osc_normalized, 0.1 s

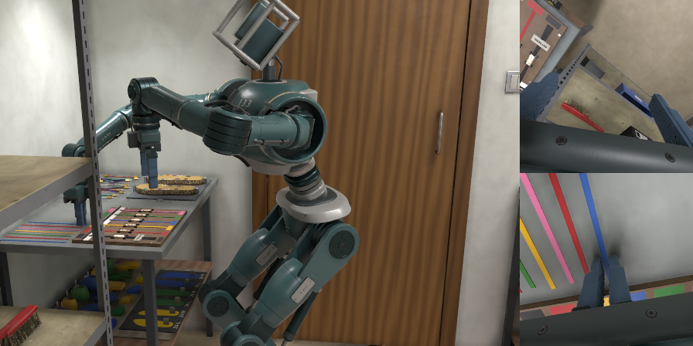R 561 -208 12, 0 0 -100, -45 -89 0, 7. L 401 162 231, 0 0 -100, 0 100 0, 110. Base. Camera 582 1465 582, -33 -91 -26, -94 34 0

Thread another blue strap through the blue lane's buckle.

[-0.004, 0.000, 0.028, 0.000, 0.000, 0.000, 0.86, 0.000, 0.000, 0.000, 0.000, 0.000, 0.000, -1.00, 0.000, 0.000, 0.000]
